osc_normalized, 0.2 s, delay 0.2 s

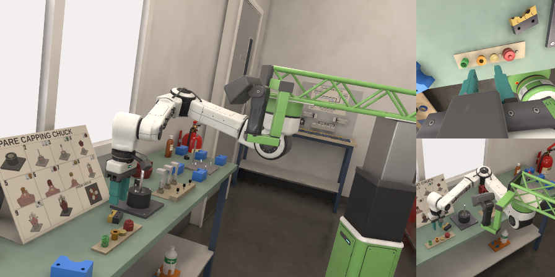R 801 171 133, 0 -1 -100, -35 -94 1, 32. Base. Camera 626 1175 564, -6 -98 -20, -98 2 17

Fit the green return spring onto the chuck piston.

[0.013, 0.099, -0.139, 0.000, 0.000, 0.000, 0.31, 0.000, 0.000, 0.000]
